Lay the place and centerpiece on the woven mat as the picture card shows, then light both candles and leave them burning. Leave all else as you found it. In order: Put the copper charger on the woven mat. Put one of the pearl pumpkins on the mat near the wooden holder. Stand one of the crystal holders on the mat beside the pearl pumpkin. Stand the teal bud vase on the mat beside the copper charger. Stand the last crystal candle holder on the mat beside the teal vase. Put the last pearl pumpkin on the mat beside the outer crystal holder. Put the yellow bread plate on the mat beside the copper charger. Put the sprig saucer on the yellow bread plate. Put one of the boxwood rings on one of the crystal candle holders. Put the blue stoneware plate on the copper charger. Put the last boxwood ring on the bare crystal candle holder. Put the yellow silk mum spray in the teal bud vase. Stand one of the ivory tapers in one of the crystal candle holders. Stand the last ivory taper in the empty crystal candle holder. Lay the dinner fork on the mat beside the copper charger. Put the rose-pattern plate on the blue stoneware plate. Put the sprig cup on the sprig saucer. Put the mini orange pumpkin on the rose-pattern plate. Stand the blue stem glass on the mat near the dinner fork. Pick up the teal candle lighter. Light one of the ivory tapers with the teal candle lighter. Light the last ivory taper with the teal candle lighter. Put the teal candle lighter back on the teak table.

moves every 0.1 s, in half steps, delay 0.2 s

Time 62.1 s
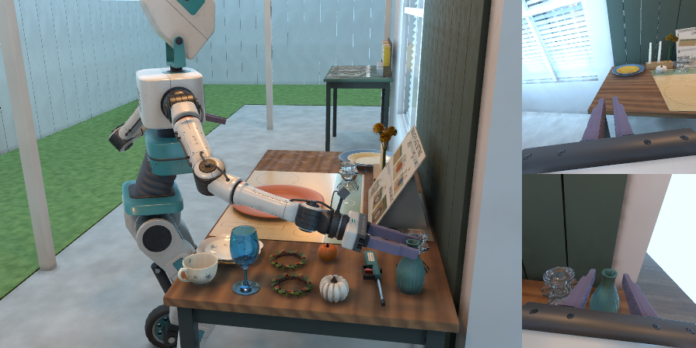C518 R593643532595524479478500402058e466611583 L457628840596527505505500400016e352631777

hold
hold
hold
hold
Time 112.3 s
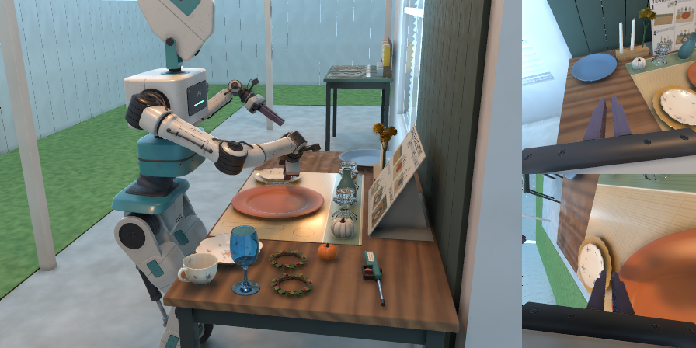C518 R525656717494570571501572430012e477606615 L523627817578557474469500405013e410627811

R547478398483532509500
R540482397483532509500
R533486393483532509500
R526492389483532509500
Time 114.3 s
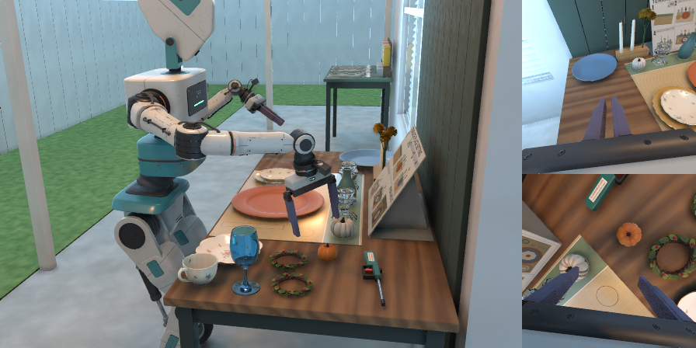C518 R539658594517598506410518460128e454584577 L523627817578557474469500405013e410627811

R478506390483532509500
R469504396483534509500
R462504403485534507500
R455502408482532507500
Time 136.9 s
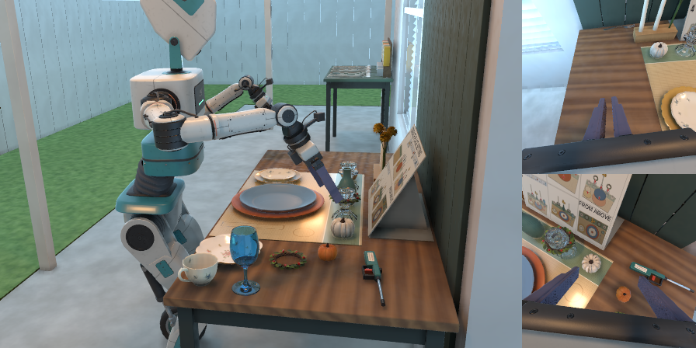C518 R554629603549586513526500403128e450576568 L521632823566575497495500400013e413620825

B501500545
L501500499 B500500530
R497500497 B500500513
L503498497
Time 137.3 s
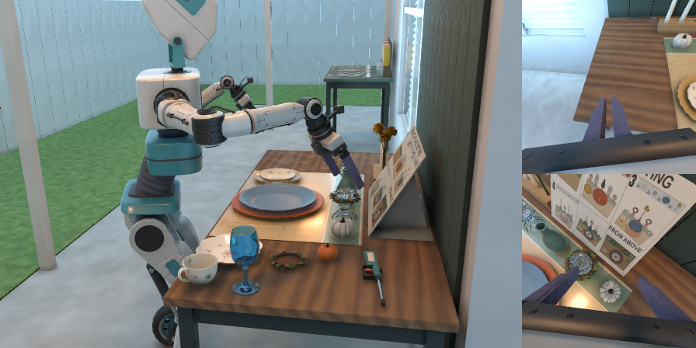C518 R567629624546586520539500408128e469576575 L503632837565575506509500400013e395620824

R500500497
hold
hold
hold
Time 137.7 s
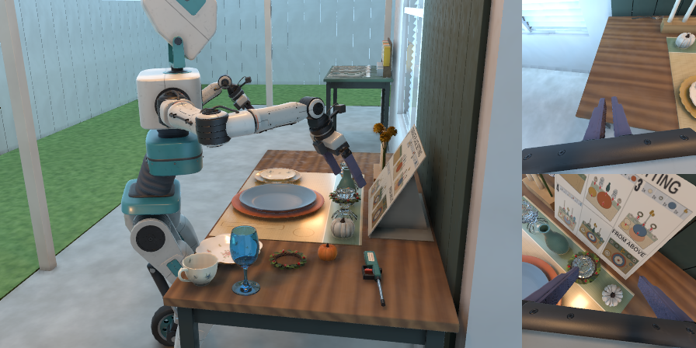C518 R567629624547586520539500408128e469576575 L503632837565575506510500400013e395620824

hold
R488508480500502500500
R474518461500504500500
R458528440500506500500
R445534428500508500500
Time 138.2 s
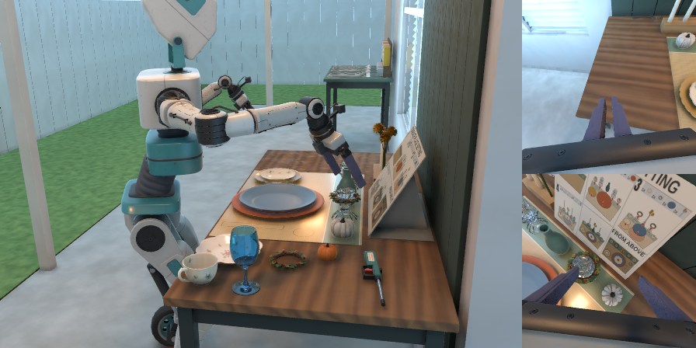C518 R565630621547586520538500408128e465576573 L503632837565575506510500400013e395620824

R436540425500510500500
R432540427500508500500
R429540430500506500500
R426542430500508503500
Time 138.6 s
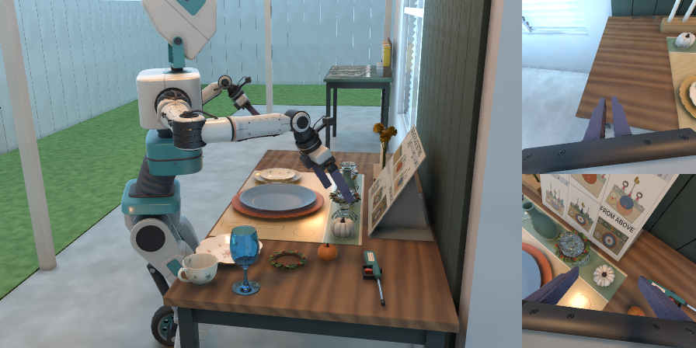C518 R553638606548586517533500405128e448576567 L503632837565575506510500400013e395620824

R425542431500508503500
R426542432500506500500e419494498
R424542435500506500500
R421540438500508500500
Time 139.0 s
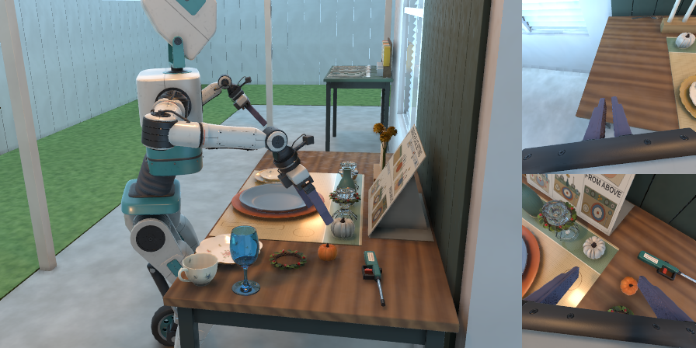C518 R537647590549586514527500404128e430574566 L503632837565575506510500400013e395620824

R421540444499508501500
R425538451500508503500
R441530466501506501500e454498511
R460520478500504500500
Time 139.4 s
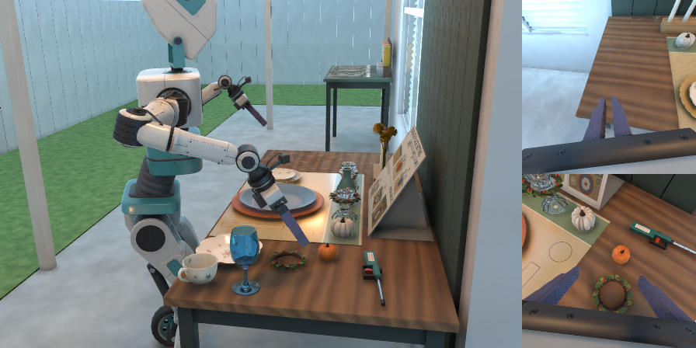C518 R520656577549586511522500402128e415571568 L503632837565575506510500400013e395620824

R480508492
hold
R500500500
hold
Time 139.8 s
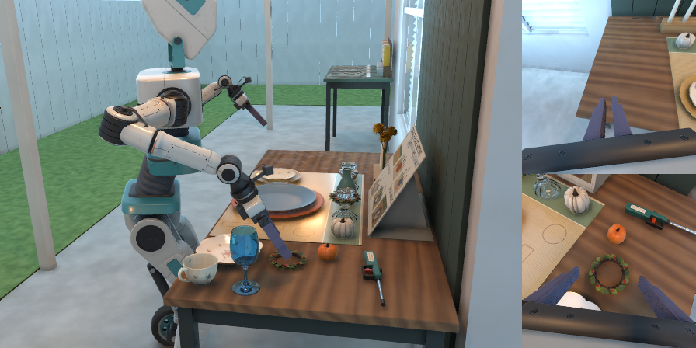C518 R513659573550586510520500402128e410571569 L503632837565575506510500400013e395620824

R503502500
R508514500
R514528500
R518538501
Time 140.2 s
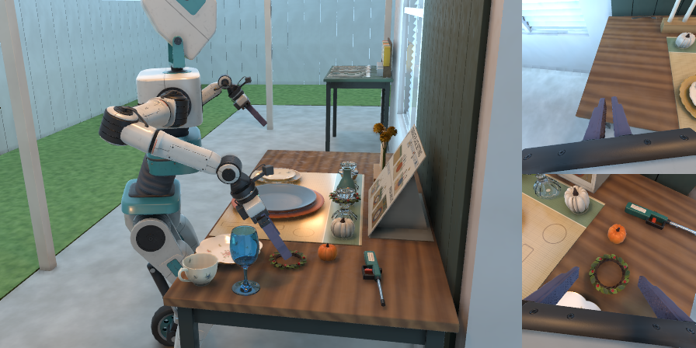C518 R513661573549586510520500402128e411572569 L503632837565575506510500400013e395620824

R520540502
R517530500
R510520501500500500473
R506510500
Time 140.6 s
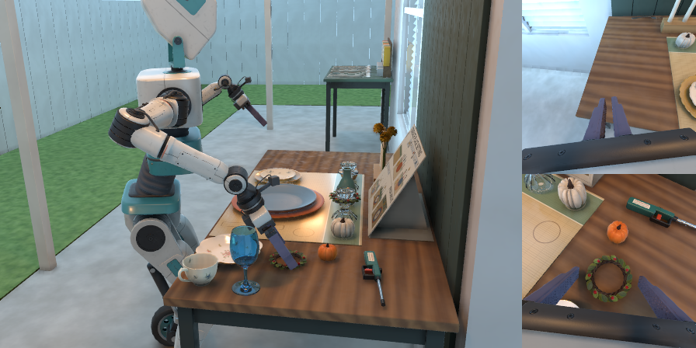C518 R517668573549586510520500402128e419573567 L503632837565575506510500400013e395620824

R503506500
hold
hold
hold
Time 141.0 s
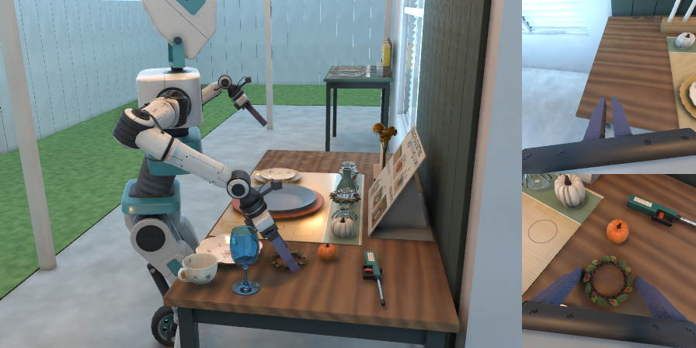C518 R518670573549586510520500402104e420573567 L503632837565575506510500400013e395620824

hold
R500500500500500500495
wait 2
R501478501
R504458507e483500503
R518452525500494500500e496504502
R535454542500490500500e514506497
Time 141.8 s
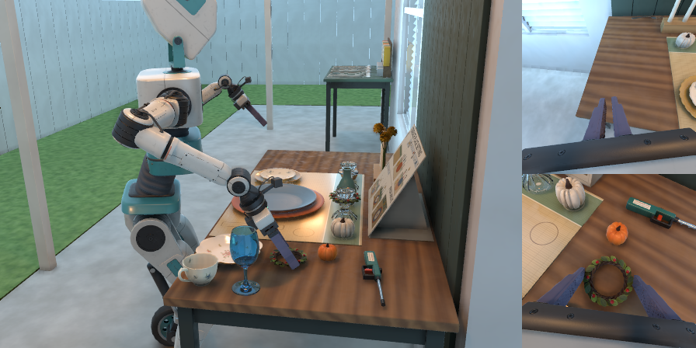C518 R519665574549586510520500402104e418573567 L503632837565575506510500400013e395620824

R550452561500486500500
R558448572500486500500
R557454579500484500500
R557456582500484500500
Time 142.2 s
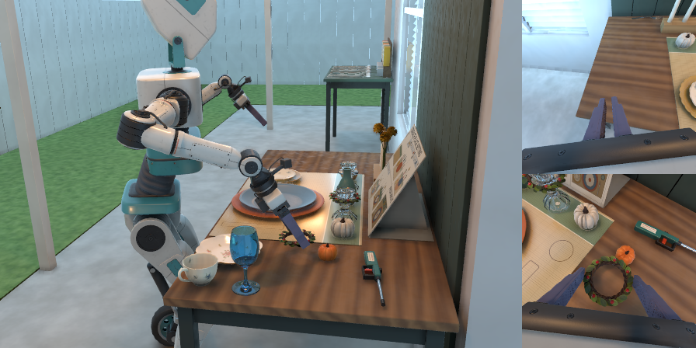C518 R528655586548586514529500404104e425574566 L503632837565575507510500400013e395619824

R554460588500484500500
R552466591501484499500
R550472592501484499500
R547476595500484500500
